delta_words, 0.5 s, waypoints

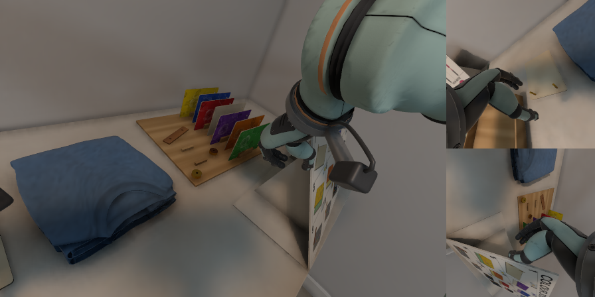R 168 164 239, 72 65 23, -64 50 59, 26, tips 13 20 104, 18 58 105, 3 58 105. L -209 264 38, 8 100 -3, 95 -9 -31, 62, tips 13 -2 105, 17 -77 106, 3 -77 105. Base. Head -40 15. Camera 351, 18 57 80, 96 -29 0

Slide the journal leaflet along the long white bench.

R right 21 up 10 near 4 ccw 3 open 1t500500500i500500500m500500500 L right 0 close 1t500500500i500500500m500500500 E500500
